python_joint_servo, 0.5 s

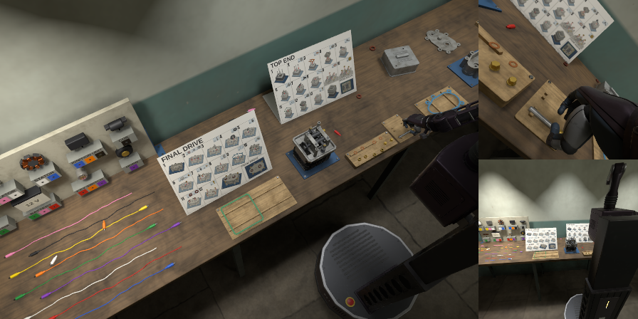R joints 53 71 -112 104 -9 -34 103, 375 -329 35, 0 -3 -100, 100 0 0, 9, tips 14 24 90, 15 55 91, 5 37 62, -9 34 55, -18 33 50. Torso joints 796. Base. Camera -44 699 1407, 44 -20 -88, -49 -87 -5
arm.servo_j([0.917, 1.239, -1.950, 1.811, -0.156, -0.591, 1.803])
arm.gripper.move(0.009)
arm.move_thumb(0.014, 0.024, 0.090)
arm.move_index(0.015, 0.055, 0.091)
arm.move_middle(0.005, 0.037, 0.062)
arm.move_ring(-0.009, 0.034, 0.055)
arm.move_little(-0.018, 0.033, 0.050)
torso.move(0.796)
base.move(0.000, 0.000, 0.000)

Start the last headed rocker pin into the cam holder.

arm.servo_j([0.856, 1.157, -1.958, 1.687, -0.263, -0.564, 1.942])
arm.move_index(0.015, 0.055, 0.092)
arm.move_ring(-0.009, 0.034, 0.054)
arm.move_little(-0.018, 0.033, 0.049)
